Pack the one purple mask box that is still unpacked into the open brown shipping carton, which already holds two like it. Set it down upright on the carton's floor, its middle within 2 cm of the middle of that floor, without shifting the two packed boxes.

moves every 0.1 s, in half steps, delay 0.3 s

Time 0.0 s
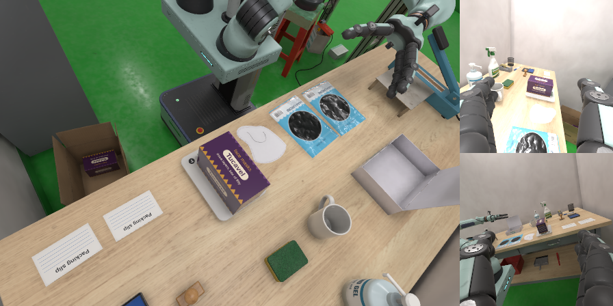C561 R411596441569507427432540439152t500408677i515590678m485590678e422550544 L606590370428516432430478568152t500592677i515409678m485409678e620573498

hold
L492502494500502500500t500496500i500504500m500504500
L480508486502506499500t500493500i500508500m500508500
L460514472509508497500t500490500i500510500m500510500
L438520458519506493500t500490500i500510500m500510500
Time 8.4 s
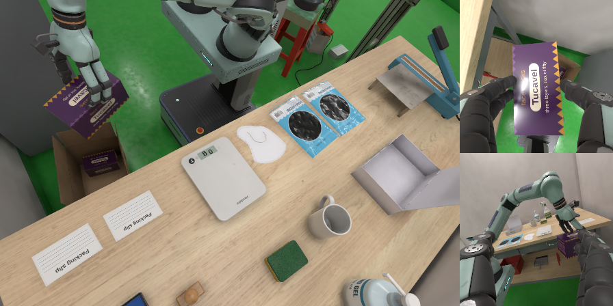C561 R411596441568507427432540439152t500408677i515590678m485590678e422550544 L421643366486597481421500561084t500555677i515453678m485445678e520571381

L423554534501536502500
L423558534501534502500
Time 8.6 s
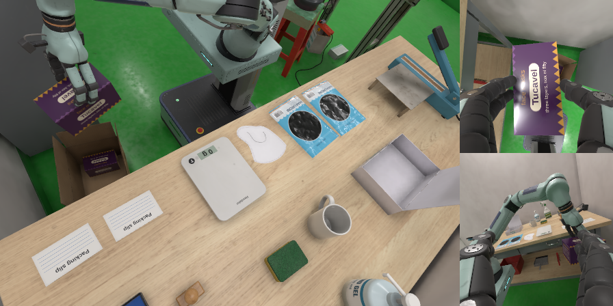C561 R411597441568507427432540439152t500408677i515590678m485590678e422550544 L414647369484597483428500569084t500555677i515453678m485445678e516573381

L425564533501532502500
L426566535501526502500
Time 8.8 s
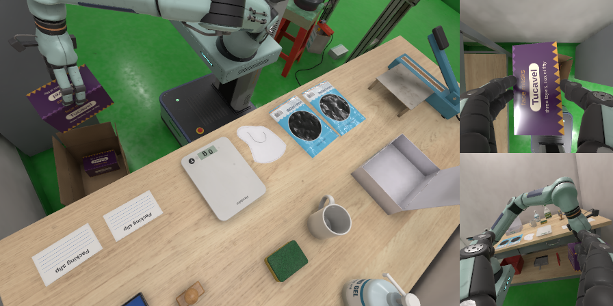C561 R411596441568507427432540439152t500408677i515590678m485590678e422550544 L406652373482597485438500579084t500555677i515453678m485445678e509579380

L427568535499520503500
L436564529498514501500e440556517
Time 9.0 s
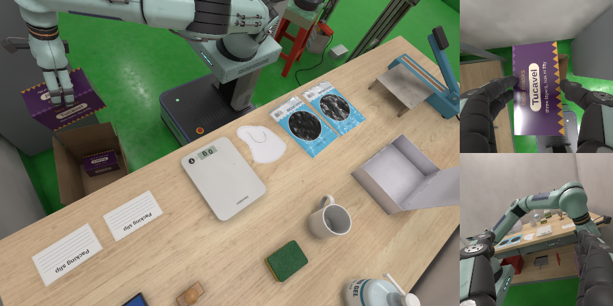C561 R411596441568507427432540439152t500408677i515590678m485590678e422550544 L397659377480597488449500586084t500555677i515453678m485445678e502584381

L447554523500508500500
L463538515
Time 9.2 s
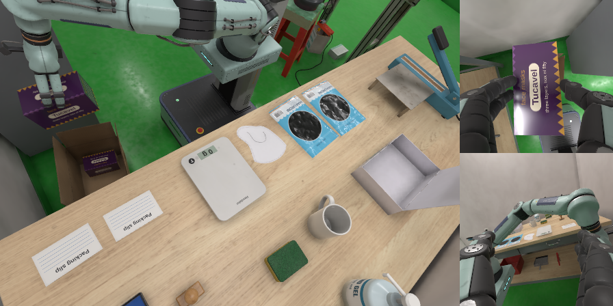C561 R411596441568507427432540439152t500408677i515590678m485590678e422550544 L389667381479597490457500590084t500555677i515453678m485445678e495590382

L478522510499500503500
L491510505
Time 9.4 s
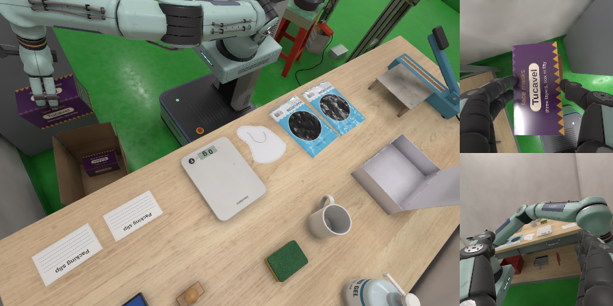C561 R411596441568507427432540439152t500408677i515590678m485590678e422550544 L383674384479597491461500592084t500555677i515453678m485445678e487596385

hold
hold
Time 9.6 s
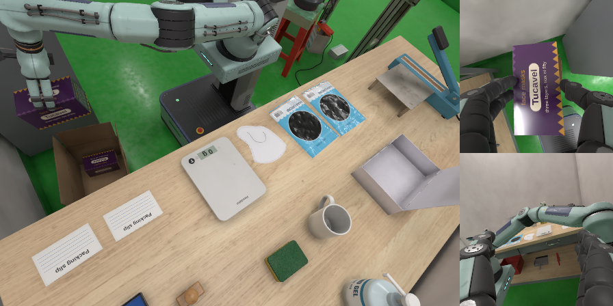C561 R411596441568507427432540439152t500408677i515590678m485590678e422550544 L379678386478597491462500592084t500555677i515453678m485445678e483600387

L502496499
hold
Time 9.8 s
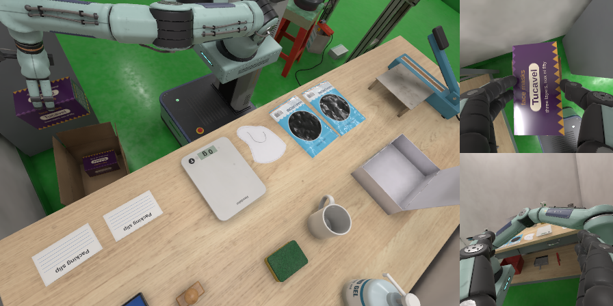C561 R411596441569507428432540439152t500408677i515590678m485590678e422550544 L378679386478597490462500592084t500555677i515453678m485445678e482601387

hold
R500502500 L500500500
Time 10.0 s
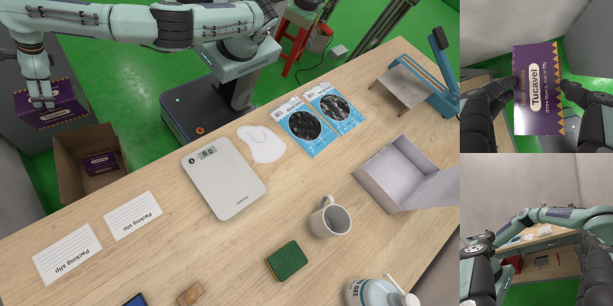C561 R411596441569507428432540439152t500408677i515590678m485590678e422550544 L378679386478597490461500592084t500555677i515453678m485445678e482601387

R500506500e500508500 L500504500e500508500
R500514500e501516502 L500512500e500516500
R500520500e503522501 L500520500e500522500
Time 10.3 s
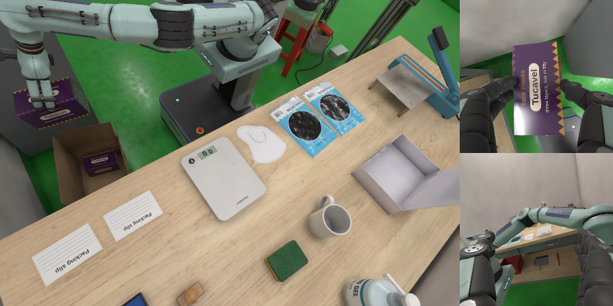C561 R411596441569507428432540439152t500408677i515590678m485590678e422550544 L378679386478597490461500592084t500555677i515453678m485445678e482601387

R501526502e502528499 L500526500e500528500
R503534501e500536500 L503534501e500536500
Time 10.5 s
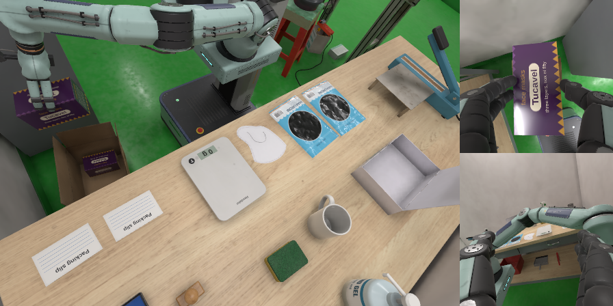C561 R411598441569507428432540439152t500408677i515590678m485590678e422550544 L378680386478597490461500592084t500555677i515453678m485445678e482602387

R500542500e500542500 L503540501e500540500
R500548500e497546499 L500546500e500544500
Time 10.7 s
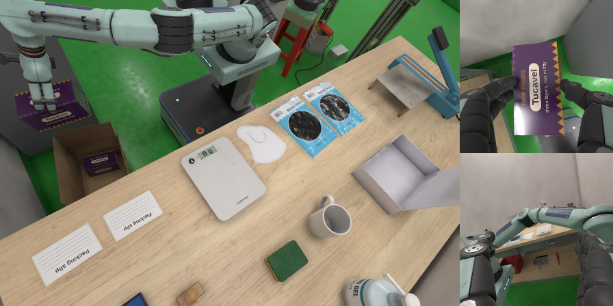C561 R411601441568507427432540439152t500408677i515590678m485590678e422554544 L378683386478597490461500592084t500555677i515453678m485445678e482606387

R500554500e495546498 L500552500e497548499
R500548500e497544499 L500546500e500544500
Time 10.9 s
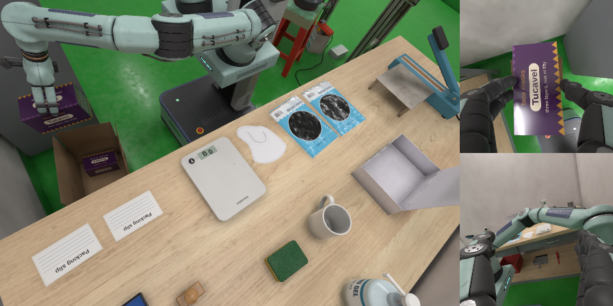C561 R411604441569507428432540439152t500408677i515590678m485590678e422556544 L379687386478597490461500592084t500555677i515453678m485445678e482608387

R500544500e500542500 L500542500e500542500
R503540501e500542500 L501538502e500540500
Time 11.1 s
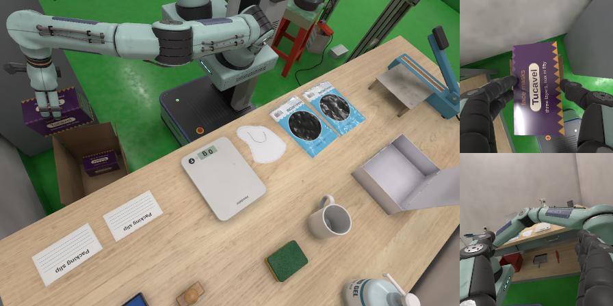C561 R411610441569507428432540439152t500408677i515590678m485590678e422561544 L378692386478597490461500592084t500555677i515453678m485445678e482613387

R502540499e500542500 L501540502e500542500
R500542500e500542500 L500540500e500542500
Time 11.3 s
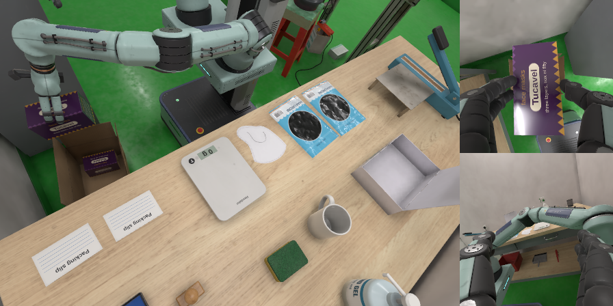C561 R411615441569507427432540439152t500408677i515590678m485590678e421566544 L378697386478597490461500592084t500555677i515453678m485445678e482618387

R500540500e500542500 L500538500e500540500
R500540500e500542500 L500538500e500540500
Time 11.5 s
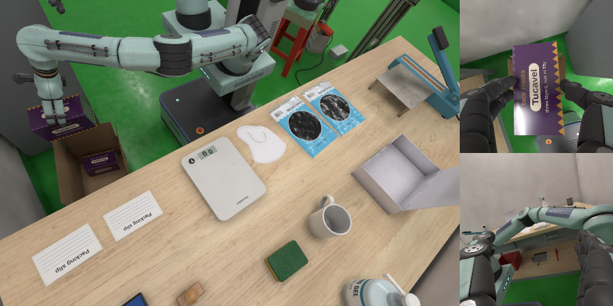C561 R411620441569507428432540439152t500408677i515590678m485590678e421571544 L378702386478597490461500592084t500555677i515453678m485445678e482622387

R500540500e500542500 L500538500e500540500
R500542500e500542500 L502542499e500542500
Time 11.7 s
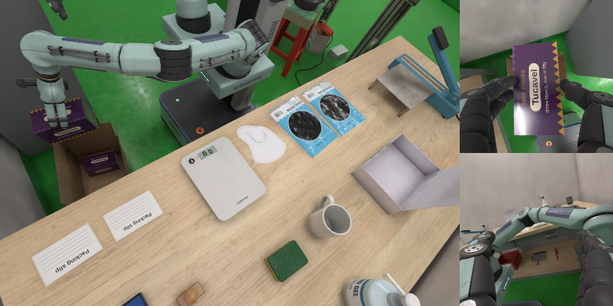C561 R411624441569507428432540439152t500408677i515590678m485590678e421575544 L378706386478597490461500592084t500555677i515453678m485445678e482627387

R500542500e500542500 L502540499e500540500
R501540502e502540499 L500538500e500540500
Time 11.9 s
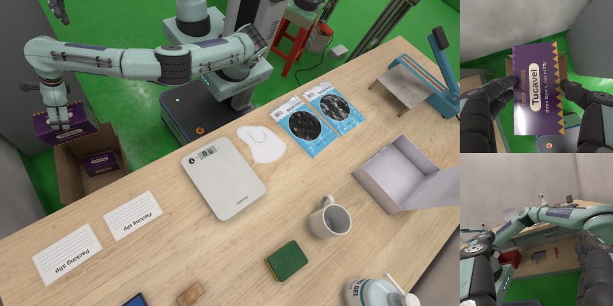C561 R411630441569507428432540439152t500408677i515590678m485590678e421582544 L378712386478597490461500592084t500555677i515453678m485445678e482634387

R501538502e502540499 L500536500e500540500
R502540499e500542500 L501540502e500542500
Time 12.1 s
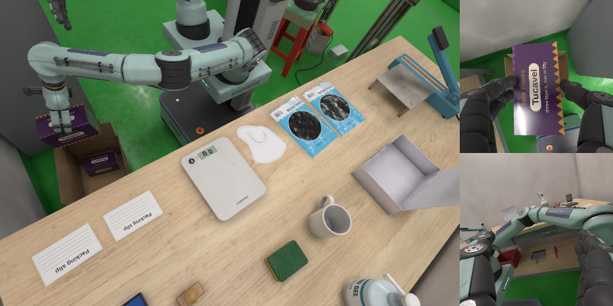C561 R411634441569507427432540439152t500408677i515590678m485590678e421587544 L379717386478597490461500592084t500555677i515453678m485445678e482638387

R502542499e500542500 L500540500e500540500
R500540500e500542500 L500538500e500540500
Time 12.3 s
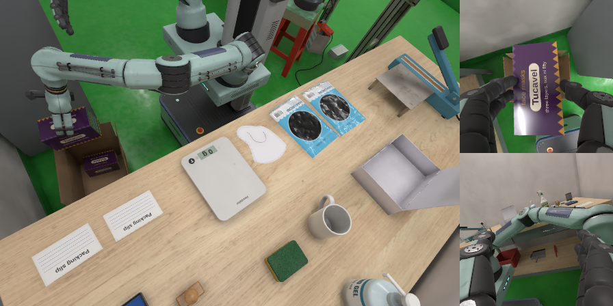C561 R411638441568507427432540439152t500408677i515590678m485590678e421589544 L378720386478597490461500592084t500555677i515453678m485445678e482640387

R500542500e500542500 L500540500e500540500
R500540500e500542500 L501540502e500540500
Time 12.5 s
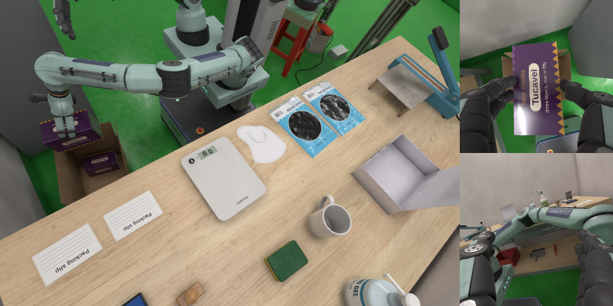C561 R411642441569507428432540439152t500408677i515590678m485590678e421593544 L379724386478597490461500592084t500555677i515453678m485445678e482645387

R500542500e500542500 L501542502e500542500
R501540502e501542502 L500538500e500540500
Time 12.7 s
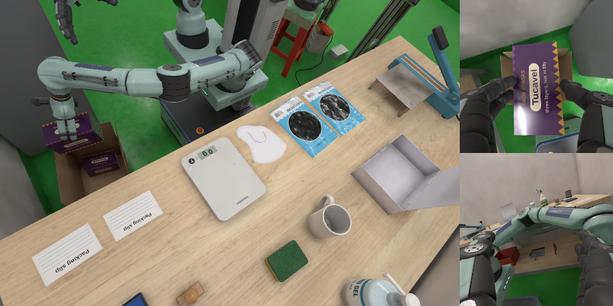C561 R411648441569507428432540439152t500408677i515590678m485590678e421600544 L378730386478597490461500592084t500555677i515453678m485445678e482652387

R500542500e500542500 L502540499e500542500
R500542500e500542500 L500538500e500542500
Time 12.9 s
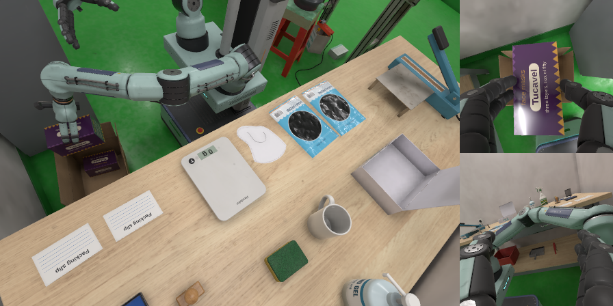C561 R411651441569507428432540439152t500408677i515590678m485590678e421602544 L378733386478597490461500592084t500555677i515453678m485445678e482654387

R500542500e500542500 L500540500e500542500
R500540500e500542500 L500538500e500540500
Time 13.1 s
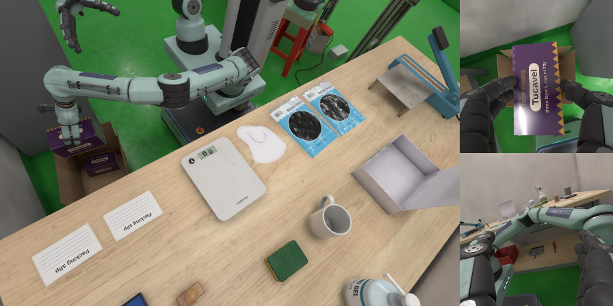C561 R411656441569507428432540439152t500408677i515590678m485590678e421607544 L378738386478597490461500592084t500555677i515453678m485445678e482658387

R500540500e500542500 L500540500e500540500
R502542499e500542500 L500540500e500540500
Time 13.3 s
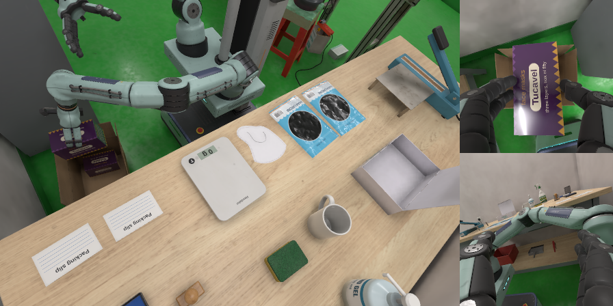C561 R411660441569507428432540439152t500408677i515590678m485590678e421611544 L378742386478597490461500592084t500555677i515453678m485445678e482663387

R501542502e500540500 L500540500e500540500
R501538502e500540500 L501536502e500538500
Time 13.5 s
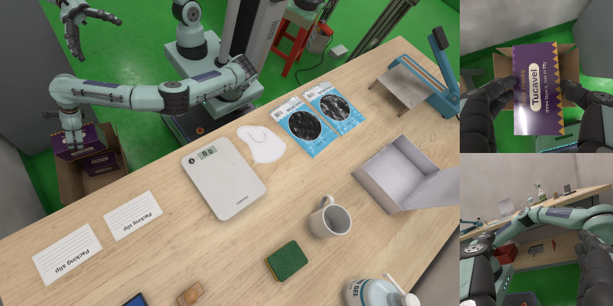C561 R411665441569507428432540439152t500408677i515590678m485590678e421616544 L378747386478597490461500592084t500555677i515453678m485445678e482668387

R500538500e500540500 L500538500e500540500
R500540500e500540500 L502540499e500540500
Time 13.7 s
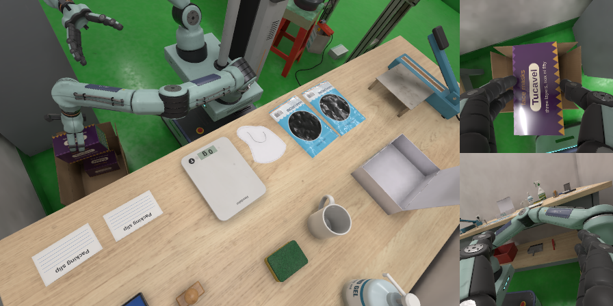C561 R411669441569507428432540439152t500408677i515590678m485590678e421620544 L378751386478597490461500592084t500555677i515453678m485445678e482672387

R500538500e500540500 L502538499e500538500
R502532499e503538501 L500530500e501536502
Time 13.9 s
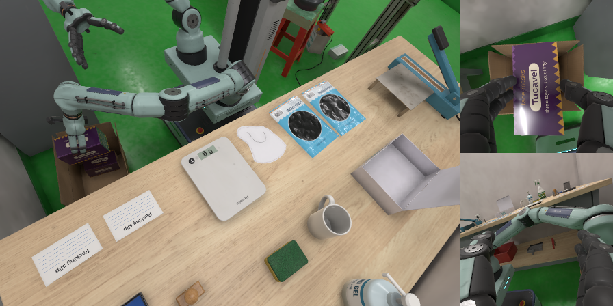C561 R411675441569507428432540439152t500408677i515590678m485590678e421627544 L378757386478597490461500592084t500555677i515453678m485445678e482679387

R502524499e505534502 L500522500e501532502
R500516500e503522501 L500514500e501522502
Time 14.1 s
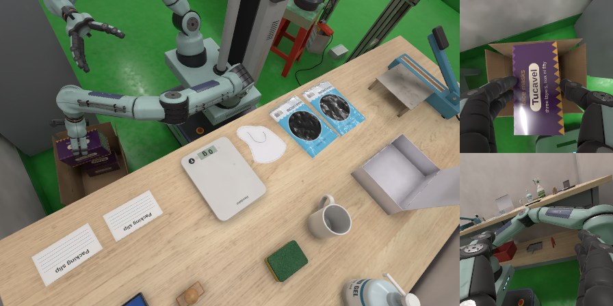C561 R411678441569507428432540439152t500408677i515590678m485590678e421629544 L379760386478597490461500592084t500555677i515453678m485445678e482681387

R501510502e500510500 L500506500
hold
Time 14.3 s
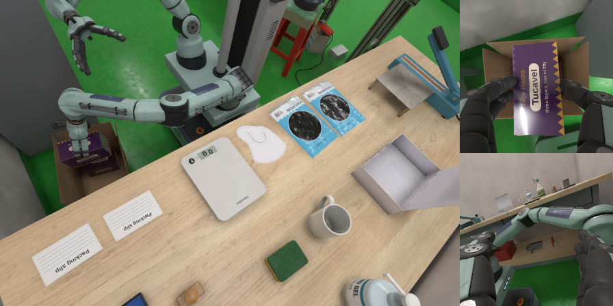C561 R411681441569507428432541439152t500408677i515590678m485590678e421633544 L378763386478597490461500592084t500555677i515453678m485445678e482685387

R500502500
hold
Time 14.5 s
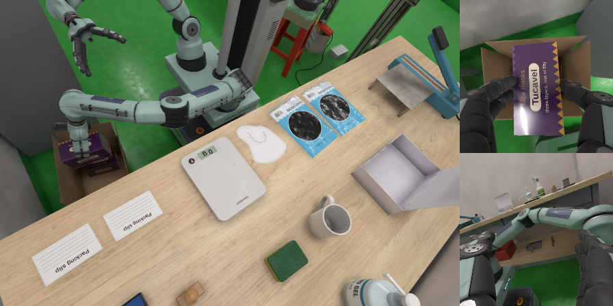C561 R411682441569507428432540439152t500408677i515590678m485590678e422636544 L378765386478597490461500592084t500555677i515453678m485445678e482687387

hold
hold
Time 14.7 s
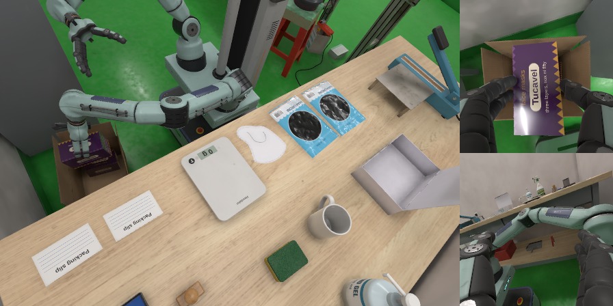C561 R411683441569507428432540439152t500408677i515590678m485590678e422636544 L378765386478597490461500592084t500555677i515453678m485445678e482688387

L500508500
L500518500
L498536501
L496552501
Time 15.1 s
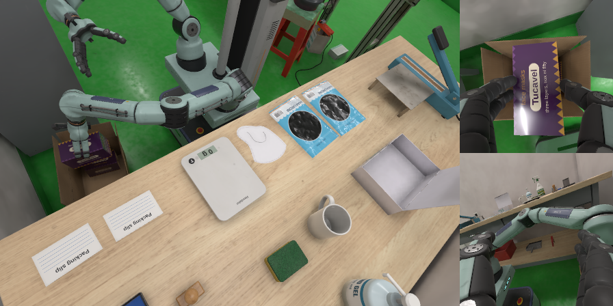C561 R411683441569507428432540439152t500408677i515590678m485590678e422636544 L378765386478597490461500592084t500555677i515453678m485445678e482688387

L494572500497502499500
L493582498494502500500
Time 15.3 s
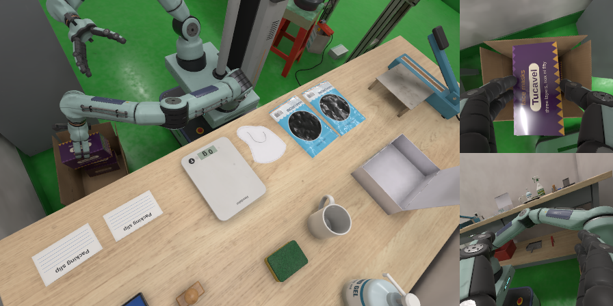C561 R411683441569507428432540439152t500408677i515590678m485590678e422636544 L378767386478597490461500592084t500555677i515453678m485445678e482689387

L492592501492500501500e485552501
L492594501494500502500e484556502
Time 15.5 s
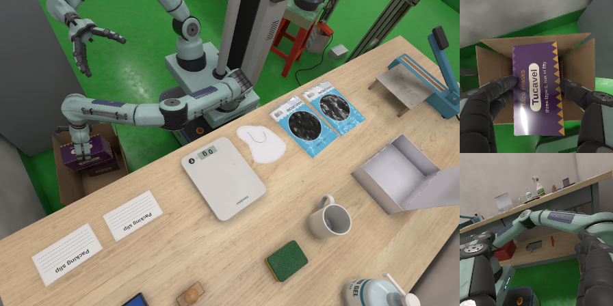C561 R411683441569507427432540439152t500408677i515590678m485590678e422636544 L378772386478597490461500592084t500555677i515453678m485445678e481691386

L494596500494502500500e484560504
L496592499494502500500e483558506
